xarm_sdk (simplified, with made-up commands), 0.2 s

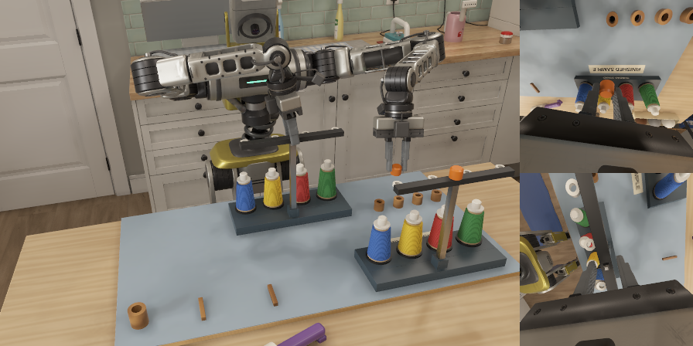R 389 19 1152, 1 16 -99, 100 -1 1, 36. L 475 259 1075, 29 -8 -96, 26 97 0, 25. Base. Camera 1401 -266 1652, -85 17 -50, 22 98 -4
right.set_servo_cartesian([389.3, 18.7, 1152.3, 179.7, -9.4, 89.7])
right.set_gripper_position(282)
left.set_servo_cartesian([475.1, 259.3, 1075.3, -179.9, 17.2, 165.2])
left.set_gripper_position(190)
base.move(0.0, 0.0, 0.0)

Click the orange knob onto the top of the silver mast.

right.set_servo_cartesian([389.7, 10.6, 1170.3, 179.7, -9.4, 89.7])
left.set_servo_cartesian([470.9, 247.1, 1093.2, -180.3, 17.6, 165.1])
left.set_gripper_position(114)
